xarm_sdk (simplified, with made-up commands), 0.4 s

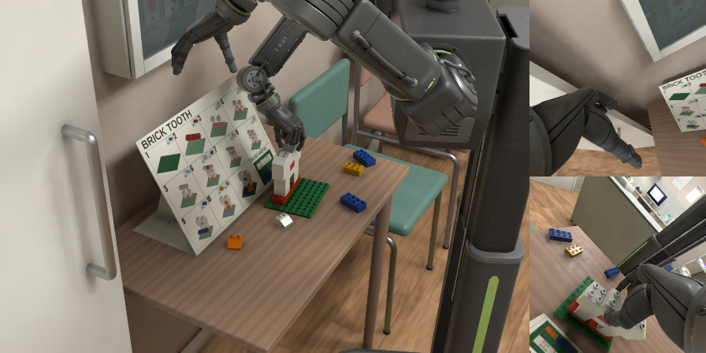R 332 -318 138, -1 0 -100, -96 29 1, 21, tips 12 16 104, 13 64 105, 5 37 54, -8 36 48, -19 34 43. L 472 52 518, 0 0 -100, -100 0 0, 81, tips 13 10 103, 18 -89 104, 3 -90 105, -11 -90 102, -24 -88 86. Base. Camera 258 1225 1058, 7 -83 -55, -100 -9 0
right.set_servo_cartesian([332.3, -318.3, 137.7, 179.6, -0.4, -107.0])
right.set_gripper_position(224)
right.move_thumb(12.4, 16.3, 103.9)
right.move_index(13.2, 63.5, 104.9)
right.move_middle(5.3, 36.9, 54.1)
right.move_ring(-8.1, 35.8, 47.6)
right.move_little(-18.7, 34.3, 43.3)
left.set_servo_cartesian([471.7, 52.5, 518.4, 179.9, 0.1, -90.0])
left.set_gripper_position(850)
left.move_thumb(12.6, 10.4, 103.3)
left.move_index(17.7, -89.0, 104.2)
left.move_middle(3.3, -89.5, 105.2)
left.move_ring(-10.5, -90.1, 102.1)
left.move_little(-23.6, -87.9, 85.7)
base.move(0.0, 0.0, 0.0)

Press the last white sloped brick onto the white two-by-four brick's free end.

right.set_servo_cartesian([333.1, -273.0, 175.4, 179.6, -0.2, -86.1])
right.set_gripper_position(343)
right.move_thumb(12.4, 8.3, 103.9)
right.move_index(12.2, 70.5, 104.9)
right.move_middle(5.3, 36.5, 62.1)
right.move_ring(-8.1, 33.8, 53.6)
right.move_little(-17.1, 32.4, 48.2)
left.set_servo_cartesian([471.5, 52.2, 518.3, 179.9, 0.1, -89.9])
base.move(0.0, 0.1, 0.0)
